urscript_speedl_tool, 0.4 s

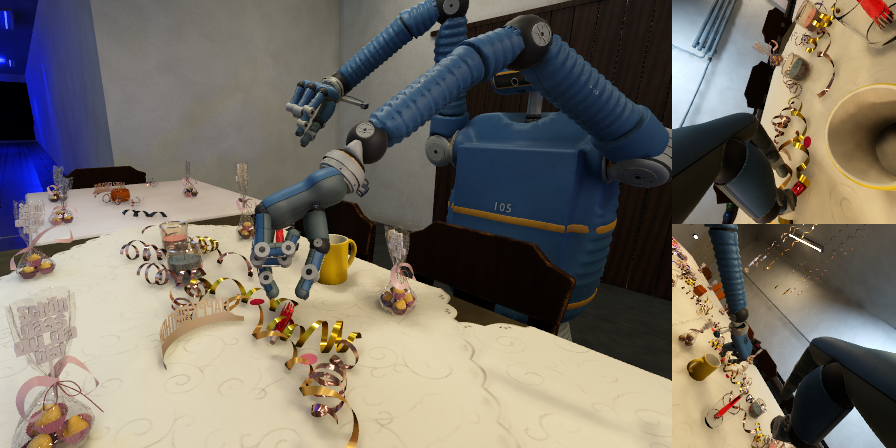R -97 25 1155, -40 82 -40, -16 -49 -85, 18, tips 26 44 198, 28 106 200, 11 70 120, -19 65 106. L -87 280 626, -2 85 -53, 100 2 0, 12, tips 26 -48 198, 28 -102 200, 11 -70 120, -18 -65 107. Camera 340, 0 25 97, 100 0 0

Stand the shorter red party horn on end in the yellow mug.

speedl(in_tool([0.000, 0.000, 0.000, 0.00, 0.00, 0.00]), a=5) # right
rq_move(226) # right
set_thumb([0.000, 0.000, 0.000]) # right
set_index([0.000, 0.000, 0.000]) # right
set_middle([0.000, 0.000, 0.000]) # right
set_ring([0.000, 0.000, 0.000]) # right
speedl(in_tool([0.029, 0.001, 0.047, 0.00, 0.00, 0.00]), a=5) # left
rq_move(235) # left
set_thumb([0.000, 0.000, 0.000]) # left
set_index([0.000, 0.000, 0.000]) # left
set_middle([0.000, 0.000, 0.000]) # left
set_ring([0.000, 0.000, 0.000]) # left
